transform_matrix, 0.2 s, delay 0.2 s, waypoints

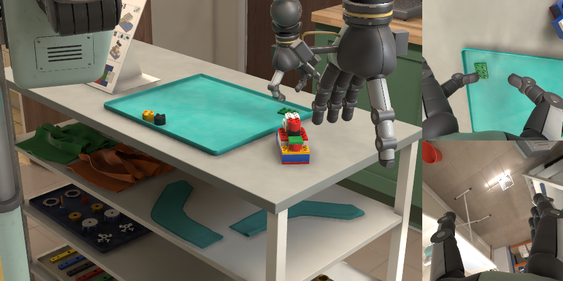R 383 -551 345, 0 0 -100, 0 100 0, 126, tips 0 -75 145, 23 74 147, 0 74 147, -23 74 147. L 652 282 76, 12 7 -99, -89 -44 -14, 45, tips 0 34 131, 23 -102 129, 0 -29 130, -23 -102 129. Base. Camera -42 -1297 702, 26 88 -40, 96 -29 -1
right matrix: -1.000 0.000 -0.002 0.383 0.000 1.000 0.002 -0.551 0.002 0.002 -1.000 0.345; gripper: 0.126; thumb: 0.000 -0.075 0.145; index: 0.023 0.074 0.147; middle: 0.000 0.074 0.147; ring: -0.023 0.074 0.147
left matrix: 0.449 -0.886 0.120 0.652 -0.894 -0.444 0.066 0.282 -0.005 -0.137 -0.991 0.076; gripper: 0.045; thumb: 0.000 0.034 0.131; index: 0.023 -0.102 0.129; middle: 0.000 -0.029 0.130; ring: -0.023 -0.102 0.129
base: 0.000 0.000 0.000

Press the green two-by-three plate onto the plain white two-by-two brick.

right matrix: -1.000 0.001 -0.001 0.383 0.001 1.000 0.001 -0.551 0.001 0.001 -1.000 0.345
left matrix: 0.589 -0.799 0.125 0.667 -0.808 -0.580 0.102 0.321 -0.009 -0.161 -0.987 0.056; gripper: 0.043; thumb: 0.000 0.032 0.129; index: 0.023 -0.102 0.128; middle: 0.000 -0.028 0.131; ring: -0.023 -0.102 0.128
